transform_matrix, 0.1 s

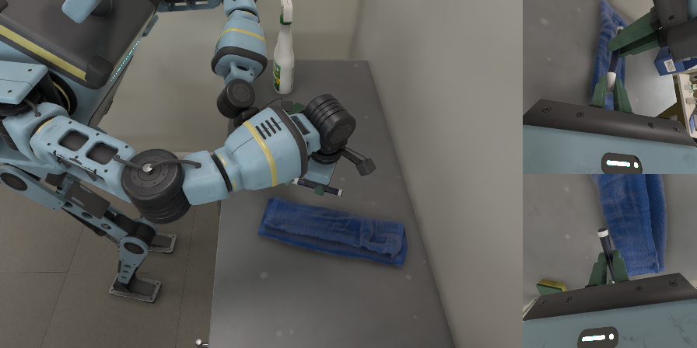R 660 -196 90, 4 13 -99, -22 -97 -13, 12. L 589 -177 84, 65 -50 -57, -20 -84 50, 14. Camera 614 -766 753, -10 66 -75, 99 15 1
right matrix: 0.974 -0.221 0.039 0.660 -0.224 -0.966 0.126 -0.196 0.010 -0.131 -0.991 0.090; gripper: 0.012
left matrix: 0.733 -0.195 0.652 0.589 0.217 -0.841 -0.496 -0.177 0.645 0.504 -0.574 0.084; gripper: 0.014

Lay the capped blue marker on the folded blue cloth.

right matrix: 0.977 -0.212 -0.010 0.648 -0.209 -0.968 0.140 -0.188 -0.040 -0.135 -0.990 0.089; gripper: 0.000
left matrix: 0.713 -0.184 0.676 0.597 0.237 -0.845 -0.479 -0.173 0.660 0.502 -0.559 0.084; gripper: 0.000
